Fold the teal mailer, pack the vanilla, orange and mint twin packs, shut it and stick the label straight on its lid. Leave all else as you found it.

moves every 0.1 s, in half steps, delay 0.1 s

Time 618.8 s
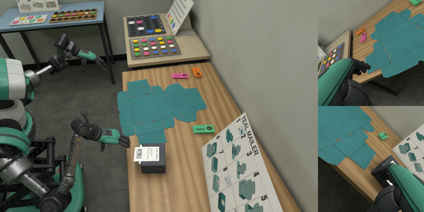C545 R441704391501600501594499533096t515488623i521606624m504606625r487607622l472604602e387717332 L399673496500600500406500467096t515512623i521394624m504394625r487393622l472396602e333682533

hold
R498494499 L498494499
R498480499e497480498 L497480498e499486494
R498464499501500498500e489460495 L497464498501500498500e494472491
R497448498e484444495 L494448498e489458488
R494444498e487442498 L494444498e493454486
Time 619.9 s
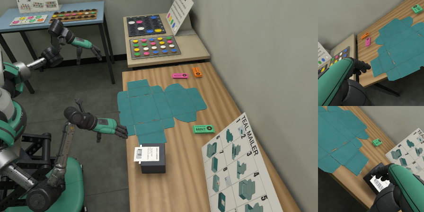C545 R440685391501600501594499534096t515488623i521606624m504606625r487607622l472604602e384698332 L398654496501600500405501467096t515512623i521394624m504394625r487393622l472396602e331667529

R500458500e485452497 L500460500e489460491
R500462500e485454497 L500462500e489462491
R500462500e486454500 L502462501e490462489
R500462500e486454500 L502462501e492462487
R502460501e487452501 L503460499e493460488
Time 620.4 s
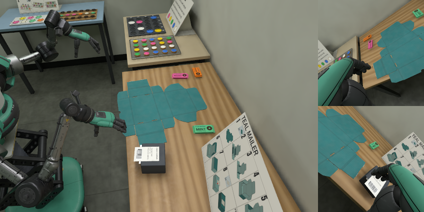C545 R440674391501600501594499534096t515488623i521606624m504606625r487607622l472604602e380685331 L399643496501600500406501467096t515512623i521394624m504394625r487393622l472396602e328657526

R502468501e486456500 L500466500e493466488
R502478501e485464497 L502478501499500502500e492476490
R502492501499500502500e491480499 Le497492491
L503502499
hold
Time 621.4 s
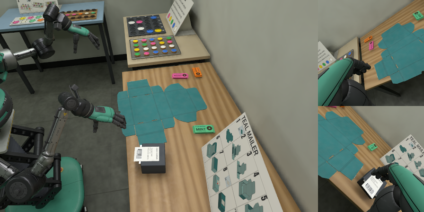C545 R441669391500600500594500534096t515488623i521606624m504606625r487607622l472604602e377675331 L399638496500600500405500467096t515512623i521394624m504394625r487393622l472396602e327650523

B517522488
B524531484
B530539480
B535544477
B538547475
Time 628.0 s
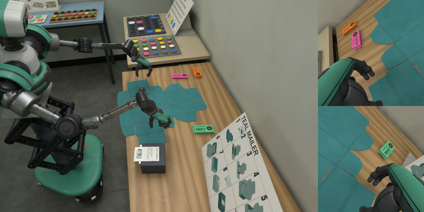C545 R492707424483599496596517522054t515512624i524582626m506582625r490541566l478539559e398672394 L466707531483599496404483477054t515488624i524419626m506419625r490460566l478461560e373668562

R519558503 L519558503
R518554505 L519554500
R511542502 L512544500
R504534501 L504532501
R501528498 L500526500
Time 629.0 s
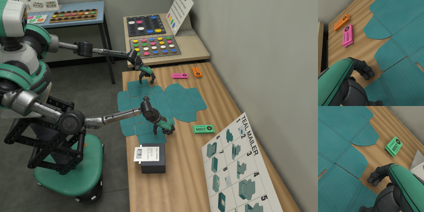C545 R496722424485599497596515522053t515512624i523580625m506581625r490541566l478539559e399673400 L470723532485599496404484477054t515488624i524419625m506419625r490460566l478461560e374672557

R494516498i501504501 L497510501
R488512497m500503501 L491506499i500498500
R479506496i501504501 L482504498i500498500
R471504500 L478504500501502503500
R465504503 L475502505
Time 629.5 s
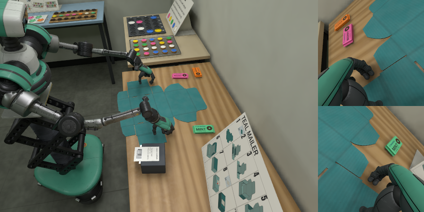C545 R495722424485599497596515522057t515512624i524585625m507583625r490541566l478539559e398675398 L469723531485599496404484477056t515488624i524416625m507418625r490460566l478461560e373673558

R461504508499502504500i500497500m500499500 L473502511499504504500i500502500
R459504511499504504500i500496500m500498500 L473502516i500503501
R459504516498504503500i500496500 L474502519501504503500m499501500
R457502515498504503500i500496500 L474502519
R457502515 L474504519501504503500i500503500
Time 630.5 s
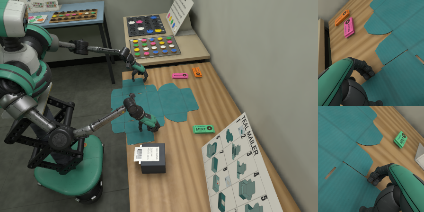C545 R476722430484599497597516517055t515512624i524581625m506582626r490541566l478539559e386686389 L457723539484599497403483483054t515488624i524419626m506418625r490460566l478461560e362675569

R460502514499504502500 L474502519i499500500
R462502514m500500499e484508485 L476500515501504503500
R476502508501502503500 L485500509i500499500m501499500
R490502505 Li500499501
Ri500501500m500500501 L500502500500500500500
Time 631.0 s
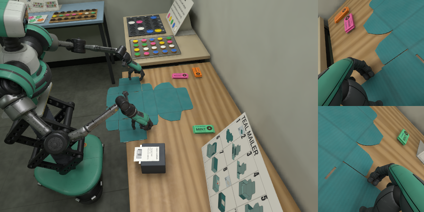C545 R467722433484599498598516514054t515512624i524581625m506582625r490541566l478539559e381688386 L451723542483598498402483486054t515488624i523419625m506418625r490460566l478461560e357675574

hold
Li501499500
R500498500 L499498497i501498500e502494504
R507472500503498499500 L500480481500500500500
R514446500509496497500 L501460458501500496500
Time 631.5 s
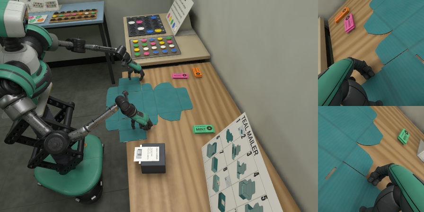C545 R467722433483598498598517514055t515512624i524582625m506582626r490541566l478539559e381688386 L450722542483598498402483486055t515488624i524418626m507418625r490460566l478461560e356674574

R516442498520490494500 L497460428500500493500
R510462495528488494500 L488478409501500491500
R509474494533486493500 L483490395503500492500
R509476494534486491500 L484492394501500491500
R510474492534486491500 L484492394501500491500
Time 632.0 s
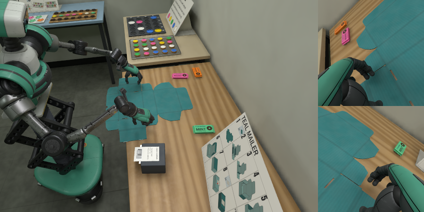C545 R470711434487598517596508526055t515512624i524582625m506582626r490541566l478539559e381687383 L448716521489599499402489486055t515488624i524418626m507418625r490460566l478461560e360676570

R510476492534486491500 L483492395501500491500i500501500e527514458
R510476495534486491500 L483492395501500491500e531510453
R510478495534486491500 L484492396501500491500
R510476495534486491500 L485496395500500493500
R512476493534486491500 L484502396502500494500
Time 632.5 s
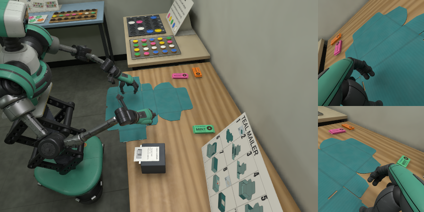C545 R473704433491589544592491538055t515512624i524582625m506582626r490541566l478539559e378689381 L444714495497600500401497486055t515488624i524418626m507418625r490460566l478461560e367680559

R510478495534486491500 L483514398501500496500
R510478495534486491500 L484524404
R510478495534486491500 L487530425
R511476498534486491500 L491532448e507506464
R511478498533486493500 L495534475
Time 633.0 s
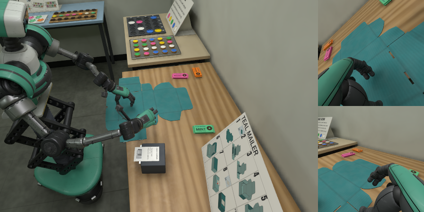C545 R476698432490573568585471544055t515512624i524582625m506582626r490541566l478539559e379690385 L441719472500600500401500486055t515488624i524419626m507418625r490460566l478461560e372684542

R511478498533486493500 L500530493
R512480496532486492500 L500520500
R512478496532486492500
R512478496533486493500 Li500499500
R512480496534486491500
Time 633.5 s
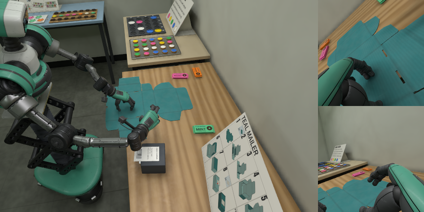C545 R479691432484551584577453543055t515512624i524582625m506582626r490541566l478539559e386686391 L441723469500600500401500486055t515488624i524419626m507418625r490460566l478461560e372685539

R513480499534486491500
R513480499532488492500
R507486500519492496500 Li500499500
Lm499501500
Li500498500
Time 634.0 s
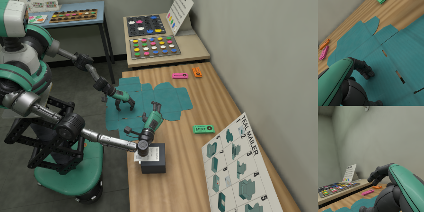C545 R481686432478531593570438537055t515512624i524582625m506582626r490541566l478539559e397675396 L441723469500600500401500486055t515488624i523419625m507418625r490460566l478461560e372685539

hold
R501500498500500500500 Li501498500
hold
R500500500 L497504501502500494500
L494504501505500482500
L492502502506500473500
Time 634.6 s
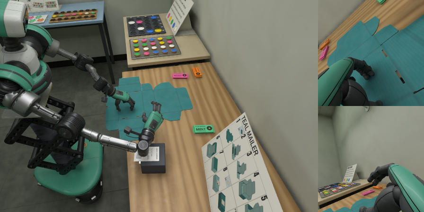C545 R481686432478531593569438537055t515512624i524582625m506582626r490541566l478539559e397674396 L441723469501600500401501486055t515488624i524417625m506419625r490460566l478461560e372686539

L490504501505500467500
L491504499505500467500i500501500
L493504500505500467500
L493506500505500467500i499501500m501499500
L493506500505500467500e489508510
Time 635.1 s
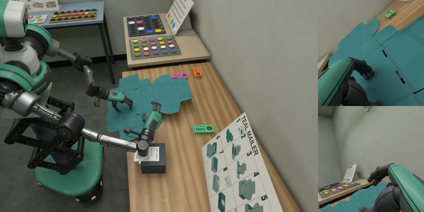C545 R481686432478531593570438537055t515512624i524582625m506582626r490541566l478539559e397675396 L440723469527596504405528486056t515489624i524417625m506419625r490460566l478461560e368688543

L493508500506500468500t501499500
L494508501506500468500i500501500
L494510501505500467500
L496510502505500467500
L496512502506500468500m499500501
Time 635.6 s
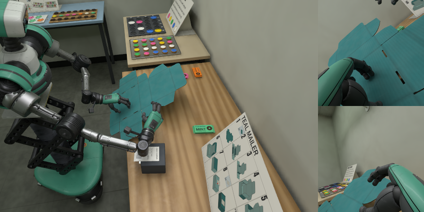C545 R481686432478531593570438537055t515512624i524582625m506582626r490541566l478539559e397675396 L438723469553585507416553488056t514489624i523418625m507418625r490460566l478461560e365691544

L499512502506500468500t502498501
L499512502505500467500e497504491
L501514503505500467500
L505512503505500474500
Lt503498500
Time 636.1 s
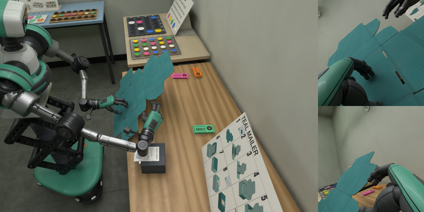C545 R480686432478531593569438537055t515512624i524582625m506582626r490541566l478539559e397674396 L437723469573568510432573491055t514489625i524418625m506418626r490460566l478461560e363692543

L509510504501498496500
Lm501500500
Lt504498500
R511510519 L511508505t504498500
R524524551500502500500
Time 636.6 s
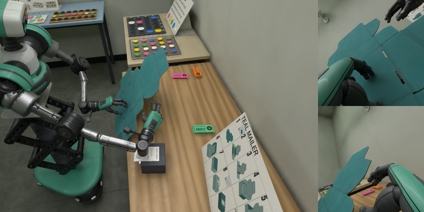C545 R480686432478531593569438537055t515512624i524582625m506582626r490541566l478539559e397674396 L437723469578561511439579491055t514489625i524418625m506418625r490460566l478461560e363693542

R528530581500506500500
R524528595500508500500
R514522595500510500500 Lt504497500i500499500
R505514594
R493506579499506502500 Lm500501501
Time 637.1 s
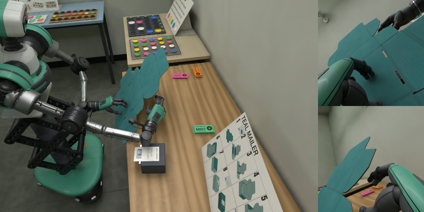C545 R485691451482530594571438534055t515512624i524582625m506582626r490541566l478539559e399675406 L437723469578562511439579491055t514489624i524419625m506418625r490460566l478461560e363693542

R482490557 Lt505497500
R473484530499502502500 L512508503499500504500
R476486511498500506500 L514508504498500511500
R489496502497500512500e481520485 L517506504497498519500
R503508499493502517500e494506484 L518508505497498527500
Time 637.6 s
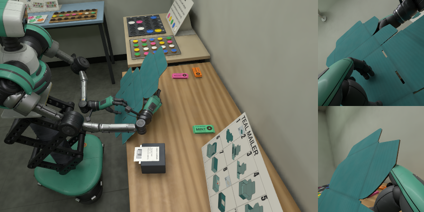C545 R480689464484531594573440533055t515512624i524582625m506582626r490541566l478539559e389688411 L437723469576564510437577491055t515488624i524418625m506418625r490460566l478461560e363693542

R511512502492502519500e501500491 L518508505496500531500
R512514500492502519500 L519510508494500534500
R512518500491504521500t503499500 L519514508495500537500t498501500
R512522500490506522500t505498501 L519516508496500538500t496502500m501500501
R512526500489506524500t506497501 L517520507496500538500e514488500
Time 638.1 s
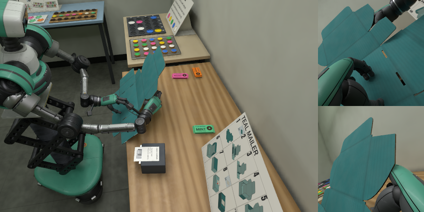C545 R481692464480534592581452535053t511514624i524582625m506582626r490541566l478539559e389688408 L438723469561579508422562488051t519486624i523419625m506419625r490460566l478461560e364692544

R512528500489508524500t507497501 L517522507496498538500i501498501m501499501e516488498
R507528500489508524500t508497500 L517524507496498538500e513490494
R503532499490510527500t509497500 L514524507496500538500m501499502e512492493
R501534498490510527500 L513524506495500540500m501498502e512492493
R499538497490510527500t507495500 L510526507495500540500i501497501e511492490
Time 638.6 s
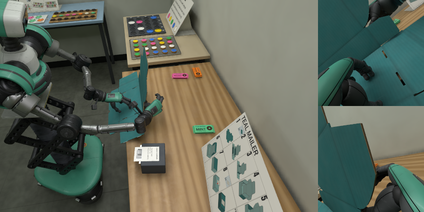C545 R482699464478537590591475532053t514514624i524582625m506582626r490541566l478539559e388689407 L440723469536593504408536486053t515488624i524419625m506420625r490460566l478461560e367689543

R498538496491508528500 L510528507496500538500
R496540495491508528500 L508528505496500538500m501498501
R491538496491508528500t502495500 L507530504497500534500t499501501
R482532495490510529500 L502530504500500526500t499502501m501498501
R471528493491508532500t500495500 L501528503501502517500i500497500m501497501
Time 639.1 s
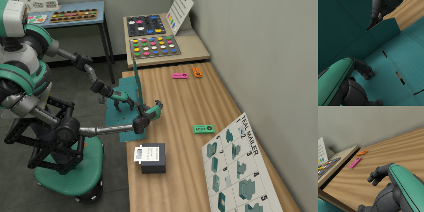C545 R481709463476538589596499527054t519513625i524582625m506582626r490541566l478539559e386691404 L441723469508600500401508485053t515487624i524419626m507419625r490460566l478461560e371686540

R461524491492508531500t499495499 L498528503501502510500
R456524490493506522500t498495499 Lt499503500i500497499m500497501
R453526491t497494499
R474518495499500504500t496493500
R513498502t494492500 Lt499503500
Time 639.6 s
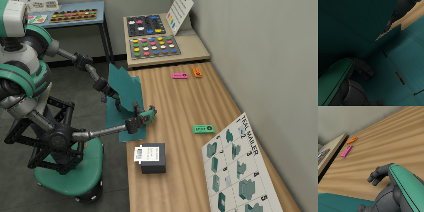C545 R472714462473539588596520520053t519514624i524582625m506582626r490541566l478539559e377696398 L441723469502600499401502486054t515487624i524417625m507419625r490460566l478461560e372686539

R536486507501496496500t492489501 Li500502500
R542484506503496485500t493490500
R537488505505494477500t495495500 Lt499504501
R533490505507492471500
R531490508508492469500t497499500
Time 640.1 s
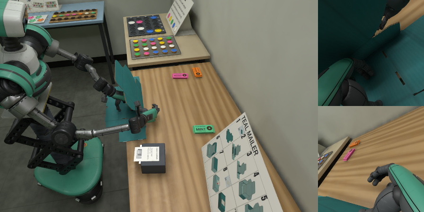C545 R477712462474539588597512523060t514507624i524582625m506582626r490541566l478539559e383693402 L441723469501600499401501486054t515487624i524418625m506419625r490460566l478461560e372686539

R529492507508492469500t498500500 Lm500496502
R524494504506494476500t499502500
R513498502t500502500
R506502502502500497500t501503500 Lt499505500
R502502501
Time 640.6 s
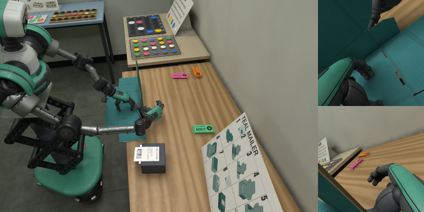C545 R483710463477539589595490529058t512509624i524582625m506582626r490541566l478539559e388689406 L441723469501600499401501486054t515487625i524418625m506419625r490460566l478461560e372686539

Rt502502500
R503502499 Lm501495502
R505508484490504501500t502500500
R507514464477508502500t502500500
R507518449468512501500t502499499 Lt499505500m500494502
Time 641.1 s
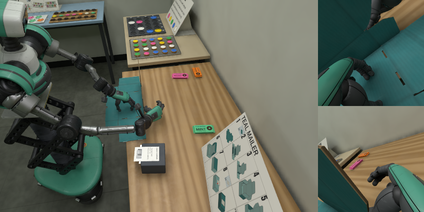C545 R483710463478541589595490529054t514512624i524582625m506582626r490541566l478539559e388689406 L441723469501600499401501486054t515488625i524418625m506419625r490460566l478461560e372686539

R508518448467512502500
R508520448467512502500
R508520451470510502500t500498500
R494516462476500501500 Lt499506500
R475508479486488500500 Lm500494502
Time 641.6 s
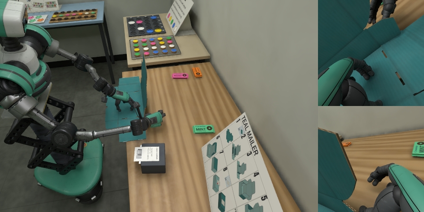C545 R485715449486563576598498520054t516513624i524582625m506582626r490541566l478539559e385690397 L441723469501600499401501486054t515488624i524418625m506419625r490460566l478461560e372686539

R461502498494480501500
R455500511499474502500t499498501 Lm501493502
R456500526503472502500
R461500537508472503500
R470500545514476507500
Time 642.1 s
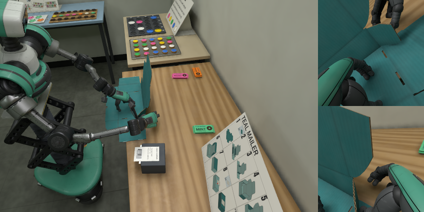C545 R475716449473568569593500536054t514512624i524582625m506582626r490541566l478539559e383690393 L441723469501600499401501486054t515488624i524418625m506419625r490460566l478461560e372686539

R480502549518480509500 Lt499507500
R489504536514488507500t501499500
R495502518 Lm500492501
Rt501502500m500498500
Rt501507500i500497500m500496499r500500498l501501499
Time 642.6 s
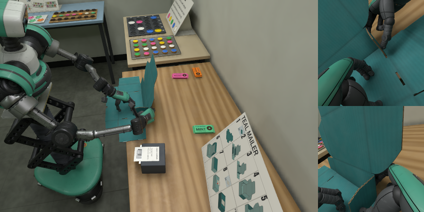C545 R469716457460559571587499549057t514510625i523583625m506582626r490541566l478539559e385690398 L441723469501600500401501486054t515488624i524418625m506419625r490460566l478461560e372686539

Rt502512499i500494500m500494499r500500497l501500497
R502502508502498504500t502523496i499488499m500490497l501500497 Li500501501m501492502
R502504516506498506500t503534491i499481498m499485496r500500497
R501506517508500505500t503531490i499482497m499486496r500500497l500500498 Lm501492502
R501504517508500505500t503526489i499478494m499483495l500500498 Lt500507501
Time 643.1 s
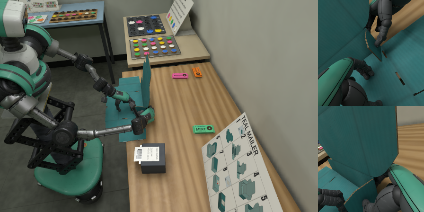C545 R469716459459556572587500550025t515532622i523574625m506570623r490540563l479539556e386690399 L441723469501600499401501486055t515488624i524418626m506418625r490460566l478461560e372686539

R501504517508500505500t502517493i499479494m500484495r500500497l500501498 Li500501500
R502504516508500505500t501513495i499483495m500486496l501501498
R501506513508500505500t502516493m500487496r500501497l500501498
R501506513508500505500t501520491i498486496m500486496l500501498
R502506511507498504500t501522490i498486496m500486495 Lt499501500m500499501
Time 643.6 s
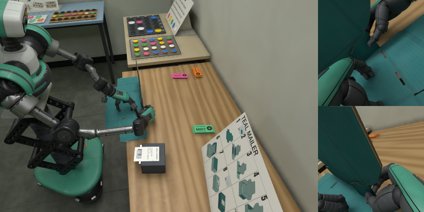C545 R469716462457549576587500549002t517542619i523560623m506558621r491540559l479540553e387690402 L441723469501600499401501486056t516489625i523419626m506417625r490460566l478461560e372686539

R502506511505498503500i498485495m499486494r499501498l500501499 Lt499494500i500502500m500503500r500500499l500500499
R503504509t500520491i498486495l500501499 Lt499487499i500505499m500506499r500500497l501500497
R502506508502500504500t500517493i499488496m499488495r499501499 Lt500485499m500507499
R503506507t499513495i499490497m501491496r500501499 Lt500486499m500505499r500500497l501499497
R503508507t499511496i500491497m501492497 Lt500489499i500502500m500501500r500500497l501499497
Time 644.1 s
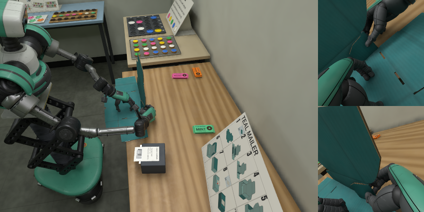C545 R470716463456544578587499549001t516542621i522559624m504556622r490542556l478542551e388688404 L441723469500600499401500486053t516490625i523421625m506422625r490460563l479461557e372686539

Rt498508497i499493497m501494497 Lt500492499i500501500m500498500
R503506507t497507498i499495498m501495498 Lt500494500i500500501m500497501r500500497l500500498
Rt497505499i499496499m500497499 Lt500495500m500497501r500499498l499499499
Ri500497499 Lt500496500i500499500r500499500
Rt498508497i500496499m500496499 Lm500497500l500500502
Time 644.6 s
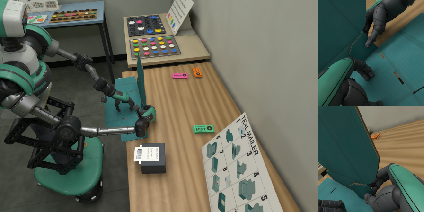C545 R471716463456544578587500549002t515539622i522558624m506555622r490543556l478542551e389688405 L441723469501600499401500486052t515489624i523421625m506422625r490459559l478459553e372686539

Rt498507498 Lt500497500r500500502
Rt498506499i500497500m500497500 Lr500500503l501501503
Rt498504499i500498500 Li501498501
Rt498503499m500498500 Lt500498501r500500502
Rt499501499i500499499m500499499 Ll500500501
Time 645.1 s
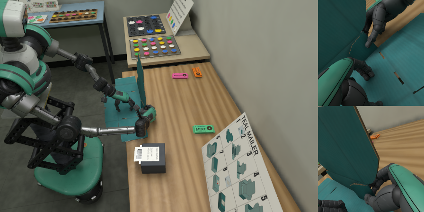C545 R471716463456544578587500549003t515539623i523558625m506555623r490543556l478542551e389688405 L441724469500600499401500486053t516489624i523421625m506421624r490459563l479460557e372686539

R501506503t500500499i500500499m500501500 Lr500500501
Rt501500500i500502500m500502500 Ll500500501
Rt500499500i500502500m500503500 Lr500500501
Rt500498500i500503500m500503500
Rt500495500i500504500m500505500r500500501
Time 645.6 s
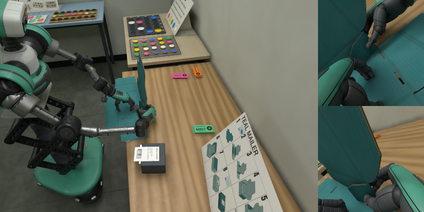C545 R470716463456544578587500550008t515536623i523561624m506557623r490543556l478542551e389688405 L441723469501600499401500486054t516490625i524421625m506420625r490459564l479460558e372686539

R502504501500500500500t500487501i500512501m500514502r500497503l500499501
Rt500479501i500519501m500518502r500498506l501498505
Rt500473499i500525499m500519501r500499504l500499504
Rt500479500i500528498m500518501r500500506l500499503 Lt499498500
Rt500486500i500517499m500515500l501498503
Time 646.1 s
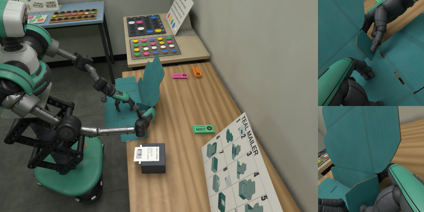C545 R470717464456544578587500550057t515510624i523586625m506579625r490540561l478540555e389688405 L441723469501600499401501486054t516490625i524421625m506420625r490459564l479460558e372686539

Rt500495500i500509499m500510500r500500504
Rt500498500i500502500l501499502
Ri500500501l500500501
Ri500498501
Ri501496501l500501501
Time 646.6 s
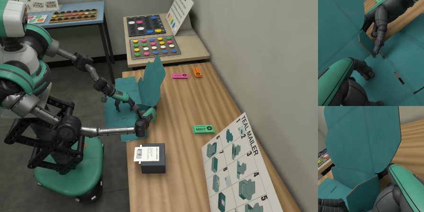C545 R470717464456544578587500549079t515501624i523600624m506592625r490540566l479538558e389688405 L441723469501600499401501486054t516490624i524421625m506420625r490459564l479460558e372686539

R503500499i501496500
R501500498498500499500i500496500l500501501
R501500498497500498500i500497500
R501502498i500498501
R499502497496500499500
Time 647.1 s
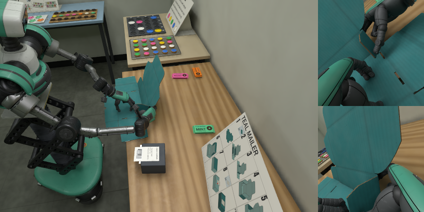C545 R470716463456545578587500549077t515501624i524594625m506592625r490540566l479539559e388688404 L441723469501600499401501486054t516490624i524421625m506420625r490459564l479460558e372686539

R499502494494500498500
R500500493493500496500
R501500491492500495500
R500500488492500495500
R502500487489500495500
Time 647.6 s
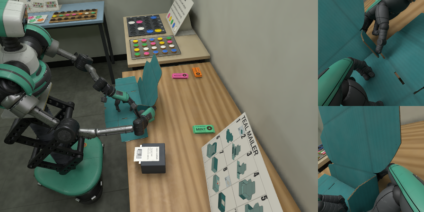C545 R469716462457550575587500549076t515501624i524593626m506592625r490540566l479539559e387689402 L441723469501600499401501486054t516490624i524421625m506420625r490459564l479460558e372686539

R503498481487500494500
R504498476487502494500
R511498454484506492500
R518496428482512488500e487496451 L501524506
R510490408483512486500 L499514504
